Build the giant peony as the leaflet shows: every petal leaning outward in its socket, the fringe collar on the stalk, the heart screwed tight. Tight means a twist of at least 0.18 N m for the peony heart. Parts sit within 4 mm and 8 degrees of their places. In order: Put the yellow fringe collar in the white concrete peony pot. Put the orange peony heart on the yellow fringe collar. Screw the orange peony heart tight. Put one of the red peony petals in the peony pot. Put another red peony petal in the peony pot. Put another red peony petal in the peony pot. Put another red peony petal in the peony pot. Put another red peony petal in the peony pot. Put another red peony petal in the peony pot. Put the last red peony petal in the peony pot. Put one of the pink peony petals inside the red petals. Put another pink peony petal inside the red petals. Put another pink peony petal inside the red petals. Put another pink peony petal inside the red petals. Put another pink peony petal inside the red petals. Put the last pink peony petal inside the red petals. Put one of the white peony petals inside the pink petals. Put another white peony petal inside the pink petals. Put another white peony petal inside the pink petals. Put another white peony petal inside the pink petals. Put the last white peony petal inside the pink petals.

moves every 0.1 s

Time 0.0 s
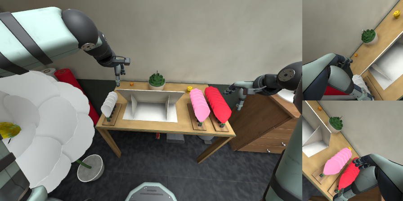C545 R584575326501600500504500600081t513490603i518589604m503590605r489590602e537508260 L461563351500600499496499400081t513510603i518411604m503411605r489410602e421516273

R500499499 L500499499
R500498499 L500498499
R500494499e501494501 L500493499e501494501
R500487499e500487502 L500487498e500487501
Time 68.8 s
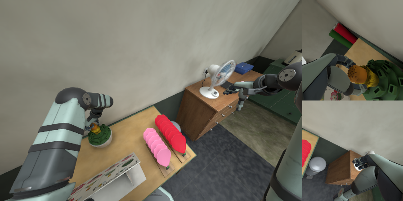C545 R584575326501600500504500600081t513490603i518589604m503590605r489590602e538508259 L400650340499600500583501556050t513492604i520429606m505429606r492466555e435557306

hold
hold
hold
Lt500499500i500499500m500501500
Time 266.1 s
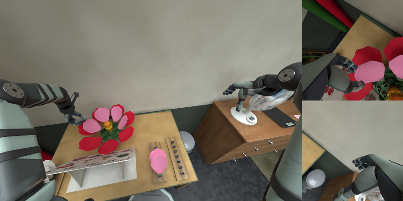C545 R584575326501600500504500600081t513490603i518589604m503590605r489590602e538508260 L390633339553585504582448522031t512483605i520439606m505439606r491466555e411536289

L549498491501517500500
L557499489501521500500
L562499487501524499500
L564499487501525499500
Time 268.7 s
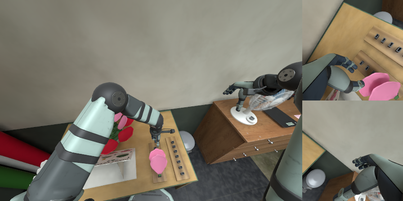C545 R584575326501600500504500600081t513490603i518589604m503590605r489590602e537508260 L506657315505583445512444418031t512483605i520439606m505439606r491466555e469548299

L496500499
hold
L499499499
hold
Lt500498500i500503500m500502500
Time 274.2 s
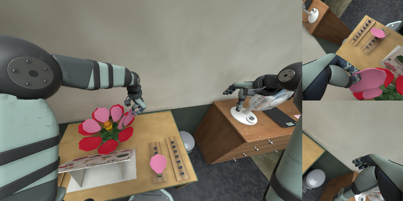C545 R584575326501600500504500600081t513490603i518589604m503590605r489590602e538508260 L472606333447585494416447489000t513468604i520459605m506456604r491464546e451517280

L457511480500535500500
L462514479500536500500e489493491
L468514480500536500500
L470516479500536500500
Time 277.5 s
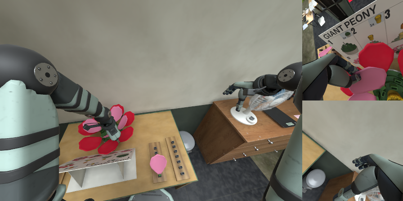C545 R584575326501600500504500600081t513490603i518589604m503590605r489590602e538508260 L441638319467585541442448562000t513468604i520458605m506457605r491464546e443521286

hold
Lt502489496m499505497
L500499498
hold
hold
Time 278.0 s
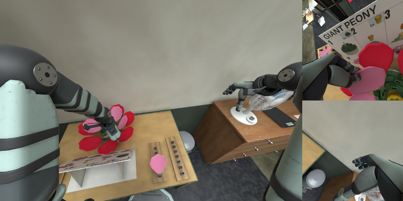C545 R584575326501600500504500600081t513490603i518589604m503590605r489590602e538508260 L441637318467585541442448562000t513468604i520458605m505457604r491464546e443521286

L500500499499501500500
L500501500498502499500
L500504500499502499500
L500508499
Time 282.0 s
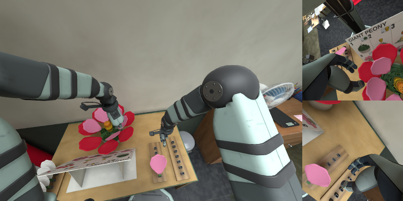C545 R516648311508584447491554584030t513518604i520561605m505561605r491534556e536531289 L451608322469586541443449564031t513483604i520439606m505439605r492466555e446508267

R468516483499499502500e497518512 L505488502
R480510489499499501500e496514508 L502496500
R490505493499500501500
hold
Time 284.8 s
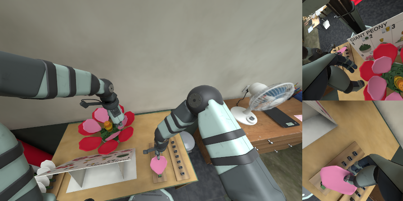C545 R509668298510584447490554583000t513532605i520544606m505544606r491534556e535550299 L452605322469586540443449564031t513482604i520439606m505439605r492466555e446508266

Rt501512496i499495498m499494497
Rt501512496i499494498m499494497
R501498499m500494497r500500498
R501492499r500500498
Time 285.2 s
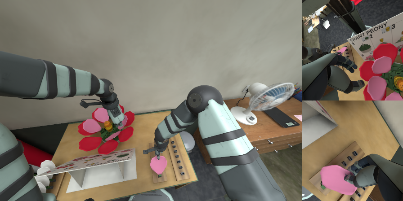C545 R509668298510584447490554583000t513533604i520543606m505543605r491534552e535550299 L452605322469586540443449564031t513482604i520439606m505439605r492466555e446508266

R500486499r500500498
R500484499r500500498
R501485499
R501491499r500501498
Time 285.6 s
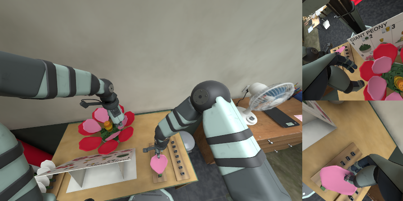C545 R509662298510584447490554584000t513533605i520543606m506543605r491534550e537544297 L452605322469586540443449564031t513482604i520439606m505439605r492466555e446508266

hold
hold
Rr500501498
R500498501
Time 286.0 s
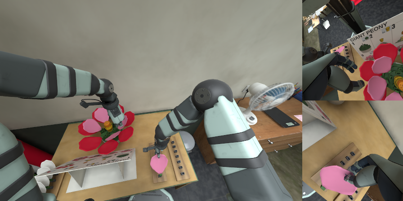C545 R509661298510584447490554583000t513533605i520543606m506543605r491535548e537544297 L452605322469586540443449564031t513482604i520439606m505439605r492466555e446508266

R499493508
R497487516
R496481522
R497475527
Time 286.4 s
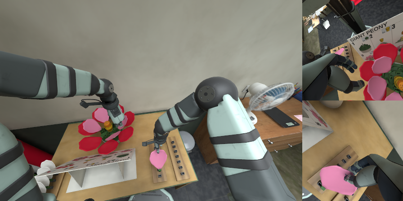C545 R508656305510584447490554583000t513533605i520543606m506543605r491535547e538541296 L452605322469586540443449564031t513482604i520439606m505439605r492466555e446508266

R498468529
R502464527500499500500
R512468517500493500500
R523472509500485500500
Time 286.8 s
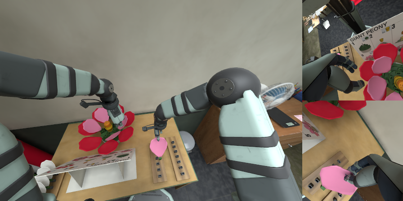C545 R509642316512584447486554583000t513533605i520543606m506543605r491535547e542532291 L452605322469586540443449564031t513482604i520439606m505439605r492466555e447508266

R535472504500477500500
R543471501500471500500
R548470499499467501500
R550468498499463501500
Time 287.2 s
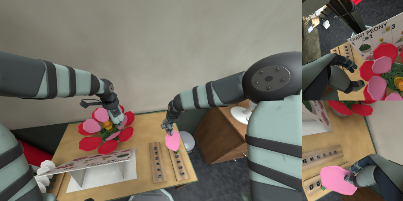C545 R525631317530584454459554573000t513533605i520543606m506543605r491535547e553522283 L452605322469586540443449564031t513482604i520439606m505439605r492466555e446508266

R549468498499462500500
R548469499499463500500
R546470499499465500500
R545471499500467500500
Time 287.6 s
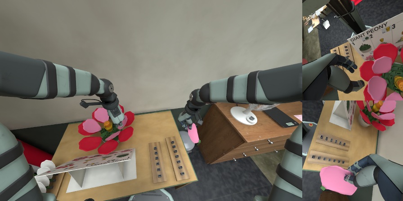C545 R550616318550584479423555534000t513533605i520543606m506543605r491535547e562514271 L451605322469586540443449564031t513482604i520439606m505439605r492466555e446508266

R541474499500473500500
R534478499499479499500
R525484499499485499500e506497492
R516489500500491500500t502512495i498494497r500501500e505499495
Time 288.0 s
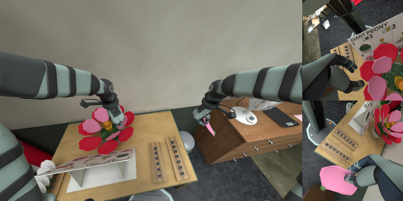C545 R565606319555584496417555506000t513533605i520543606m506543605r491535547e566510264 L451605322469586540443449564031t513482604i520439606m505439605r492466555e446508266

R508495500500496500500e501500499
R502498499e499500501
R499499498500500499500e499501502
hold
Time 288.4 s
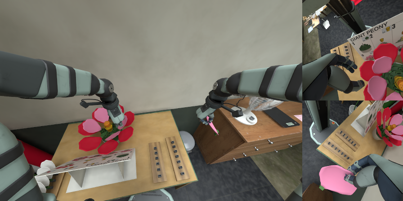C545 R567605319555584498417555503000t513533604i520543605m506543605r491536547e567510263 L451605322469586540443449564031t513482604i520439606m505439605r492466555e446508266

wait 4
R499500499
hold
hold
R499499498
hold
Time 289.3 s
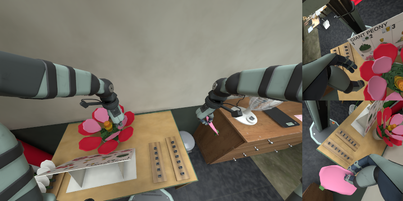C545 R567605319555583498417555503000t513533604i520543605m506543605r491536547e566510263 L451605322469586540443449564031t513482604i520439606m505439605r492466555e446508266

B500501502
B500502507
B499504516
B499507525
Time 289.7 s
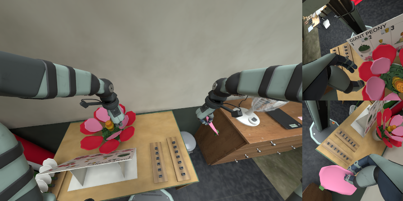C545 R567605319555583498417555503000t513533604i520543605m506543605r491536547e566510263 L451605322469586540443449564031t513482604i520439606m505439605r492466555e445508266

B499509532
B498511539
B497513547
B497515554
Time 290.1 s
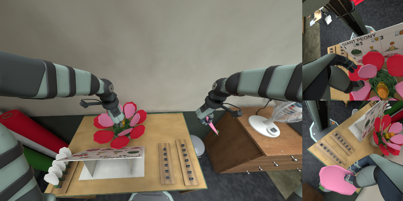C545 R567605318555583498417555503000t513533604i520543605m506543605r491536547e566510262 L451605322469586540443449564031t513482604i520439606m505439605r492466555e446508266

B497517560
B496519565
B496520570
B496520573
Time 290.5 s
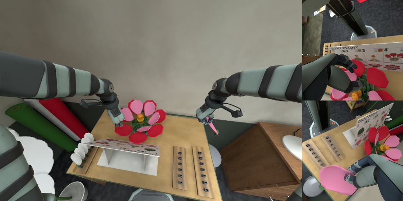C545 R567605318555583498417555503000t513533604i520543605m506543605r491536547e563510264 L451605322469586540443449564031t513482604i520439606m505439605r492466555e443508264

B496521576
B495522578
B495522580
B495522581
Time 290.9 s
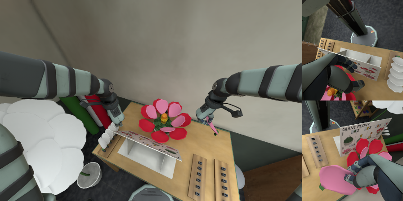C545 R567605318555583498417555503000t513533604i520543605m506543605r491536547e566510262 L451605322469586540443449564031t513482604i520439606m505439605r492466555e446507265

B495522580
B495522579
B496521576
B496520574
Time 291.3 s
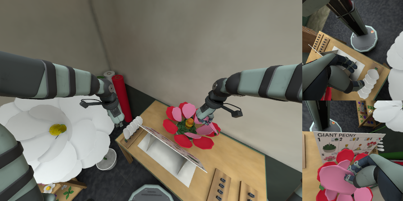C545 R567605318555583498417555503000t513533604i520543605m506543605r491536547e567510262 L452605322469586540443449564031t513482604i520439606m505439605r492466555e446508266

B496520570
B496518565
B497517561
B497515555
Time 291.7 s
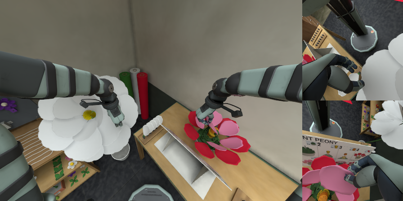C545 R567604318555583498417555503000t513533604i520543605m506543605r491536547e567510262 L452605322469586540443449564031t513482604i520439606m505439605r492466555e446508266

B498514548
B498511540
B498509533
B499507526
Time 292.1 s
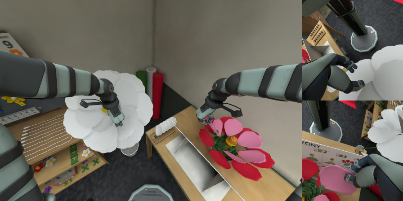C545 R567605318555583498417555503000t513533604i520543605m506543605r491536547e567510263 L452605322469586540443449564031t513482604i520439606m505439605r492466555e447508266

B499505518
B500503509
hold
hold
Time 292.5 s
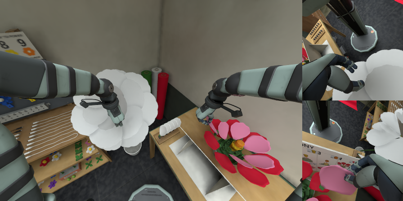C545 R567604319555583498417555503000t513533604i520543605m506543605r491536547e567510263 L452605323469586541443449564031t513482604i520439606m505439605r492466555e446508266

hold
hold
hold
hold
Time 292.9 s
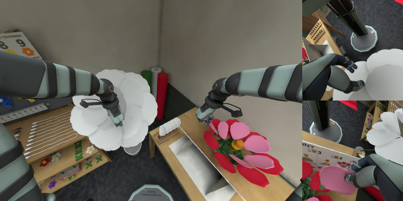C545 R567605319555583498417555503000t513533604i520543605m506543605r491536547e566510263 L451605322469586540443449564031t513482604i520439606m505439605r492466555e446508266

hold
hold
hold
R508504497
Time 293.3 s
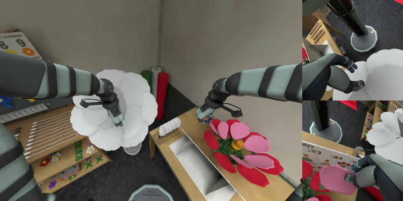C545 R567605319555583498417555503000t513533604i520543605m506543605r491536547e566510263 L451605322469586540443449564031t513482604i520439606m505439605r492466555e446508266

R518509495501501501500
R531515494501501502500
R540520492501501502500
R545524492501502502500
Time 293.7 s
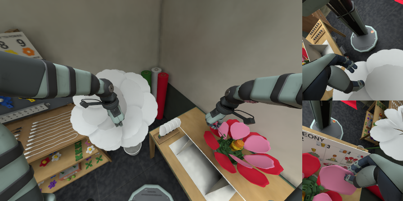C545 R582613316553585498415553506000t513533604i520543605m506543605r491536547e573512264 L451605322469586540443449564031t513482604i520439606m505439605r492466555e446508266

R545528492501502502500
R535530493501501501500
R521530495
R510526497501500500500
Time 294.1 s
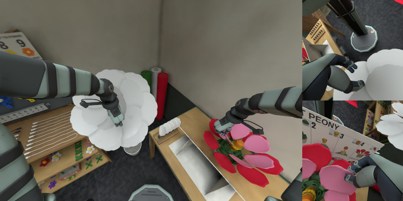C545 R595626314551586498414551507000t513533604i520543605m506543605r491536547e582519268 L451605322469586540443449564031t513482604i520439606m505439605r492466555e445508266

R504520498
R500510499
hold
hold
hold
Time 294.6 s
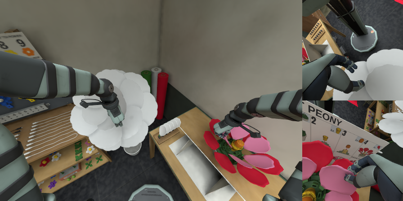C545 R596630314551586498414551508000t513533604i520543605m506543605r491536547e584522271 L451605322469586540443449564031t513482604i520439606m505439605r492466555e446508266

hold
hold
hold
R499498499
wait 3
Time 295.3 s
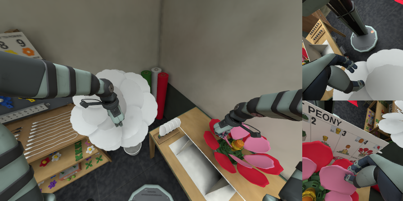C545 R596630314551586498414551507000t513533604i520543605m506543605r491536547e584522271 L451605322469586540443449564031t513482604i520439606m505439605r492466555e446508266

R500508498
R502516498
R503518498500499500500
R503516499
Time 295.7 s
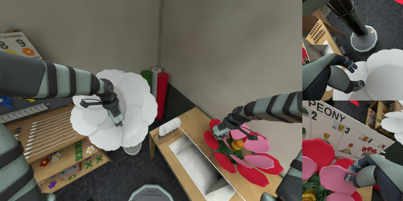C545 R597637313551586498414551507000t513533604i520543605m506543605r491536547e586525273 L451605322469586540443449564031t513482604i520439606m505439605r492466555e446508266

R502510498
R500502498501500500500
hold
hold
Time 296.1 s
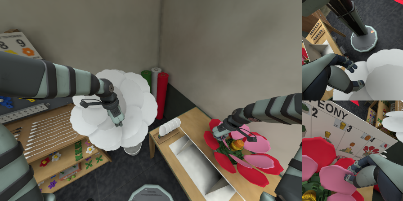C545 R598638313551586499414551507000t513533604i520543605m506543605r491536547e587526274 L451605322469586540443449564031t513482604i520439606m505439605r492466555e446508266

R499500500
R499502500500499500500
R499504500e504505502
R499507499
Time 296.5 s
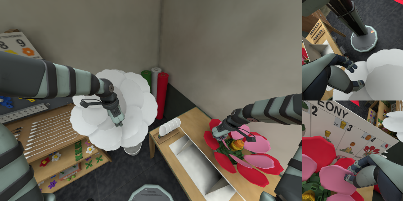C545 R598640314551586500414551506000t513533604i520543605m506543605r491536547e587527275 L451605322469586540443449564031t513482604i520439606m505439605r492466555e446508266

R499513498
R499516498
R499512499
R499506500
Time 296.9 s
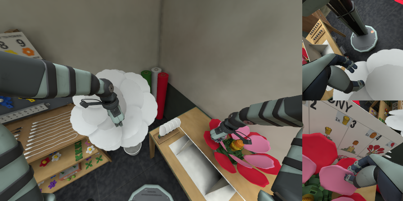C545 R598646313551586499414551506000t513533604i520543605m506543605r491536547e589531278 L451605322469586540443449564031t513482604i520439606m505439605r492466555e446508266

R498502499
hold
hold
hold
Rt501509498i499496499m499495498
